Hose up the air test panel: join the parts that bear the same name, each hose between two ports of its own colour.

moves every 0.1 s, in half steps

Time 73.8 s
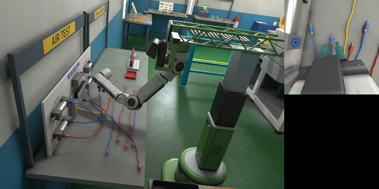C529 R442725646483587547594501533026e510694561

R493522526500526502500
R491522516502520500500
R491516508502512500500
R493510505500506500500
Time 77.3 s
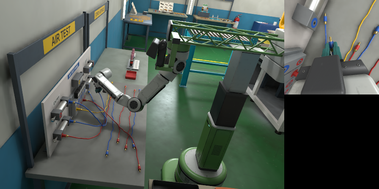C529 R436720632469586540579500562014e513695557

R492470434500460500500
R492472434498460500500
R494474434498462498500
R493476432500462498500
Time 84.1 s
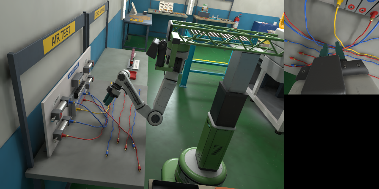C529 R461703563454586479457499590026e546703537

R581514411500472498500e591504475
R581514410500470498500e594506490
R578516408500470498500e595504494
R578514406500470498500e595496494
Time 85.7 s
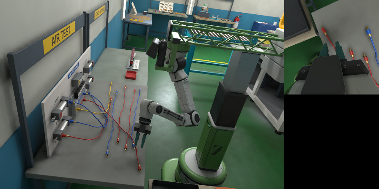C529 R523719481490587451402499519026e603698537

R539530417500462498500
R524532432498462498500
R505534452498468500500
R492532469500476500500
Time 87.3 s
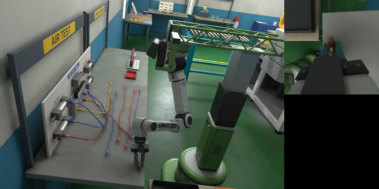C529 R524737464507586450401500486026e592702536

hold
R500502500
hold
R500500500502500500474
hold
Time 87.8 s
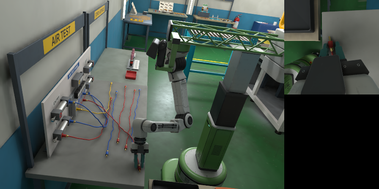C529 R524738464507587451401500486026e592702536

hold
hold
hold
hold
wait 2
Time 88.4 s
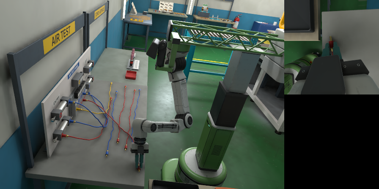C529 R524738464507587451401500486014e592702536

R500492500
R500482500
R494462501500506500500
R486446503500514500500
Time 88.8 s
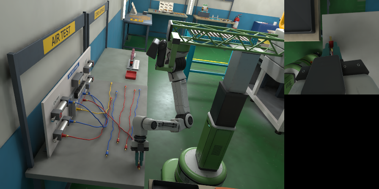C529 R523733465505587451401500489014e592701534

R471438506500526500500
R455442509500534500500
R439444511500538500500e496470456
R428448516500540500500e485468452
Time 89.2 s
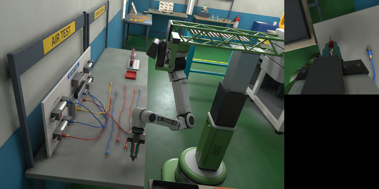C529 R513721467493587451401500514014e592696527

R420450517500540500500e474468450
R414452518500540500500e466470449
R410452519500540500500e460468451
R410454521500538502500e457466453
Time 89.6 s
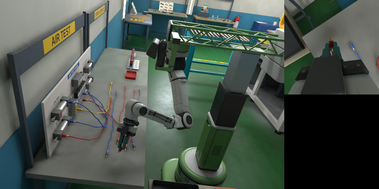C529 R495711471480587455409501541014e585689516

R410456521500538502500
R412456521500540500500
R410458521500540500500
R410460521500538500500
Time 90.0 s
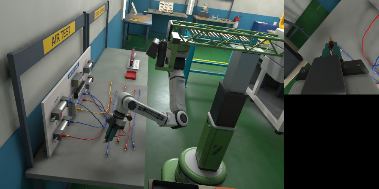C529 R476702475468587462424501565014e574681507

R411460523500538502500e445460468
R413460523498540502500e445458470
R415464522498540500500e442458474
R413466523500538500500e437460479
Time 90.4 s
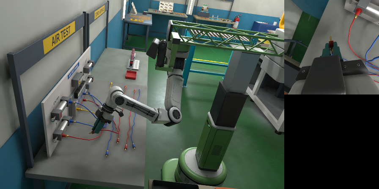C529 R458694480459587472446501584014e562673501

R413466523500538502500e436460484
R415468522500540502500
R419468521500540500500
R423470523500538500500
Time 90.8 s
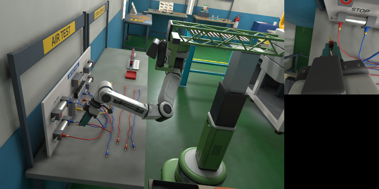C529 R440688484453587486472501596014e548664498

R433470521500538500500
R446472516500538500500
R458472512500534502500
R465476509500526502500
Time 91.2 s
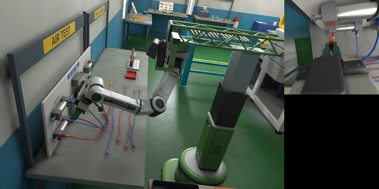C529 R429682487451587498497500600014e537658498

R472484505500516500500
R478492502
R486498503
R494500501
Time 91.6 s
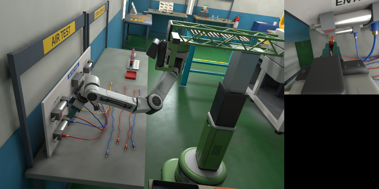C529 R425680488451587500502500600014e532655499

hold
hold
hold
R500500500
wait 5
R490498500
R478496502
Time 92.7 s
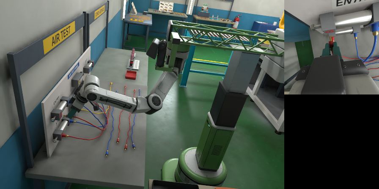C529 R424680488451587500501500600014e531654499

R474498503500502500500
R478498500
R478498500e482484503
R476498502
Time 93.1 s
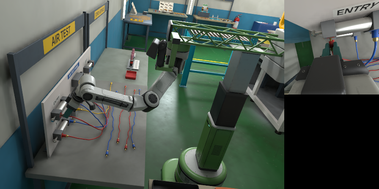C529 R419680488451587501502500600014e526652501

R470498502
R468498502
R465500500499502504500
R470500502
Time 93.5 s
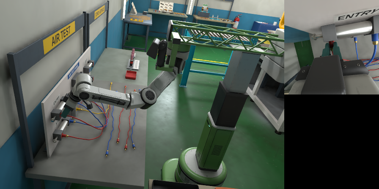C529 R417680488454589502503499600014e522649502

R469500500
R471500499
R482500499
R492500501
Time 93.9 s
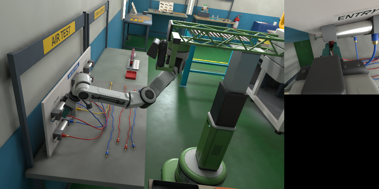C529 R417680488455589502503499600014e522648502

R498500500
R500500500
hold
hold
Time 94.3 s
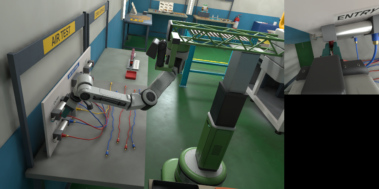C529 R417680488452587502503500600014e524651501

R500500502500500502512
hold
hold
hold
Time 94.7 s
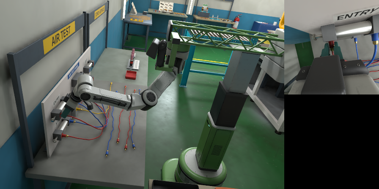C529 R417680488451587502503500600023e524651501

hold
hold
R500498500
R504492499
R508486499500498500500
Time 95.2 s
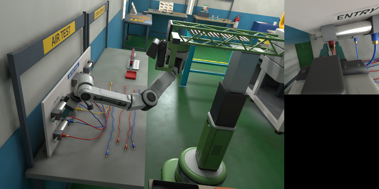C529 R417680488451587502503500600026e525651501

R522474498500494500500
R535468502500490500500
R549472503500478500500
R562488505500468500500e556514481
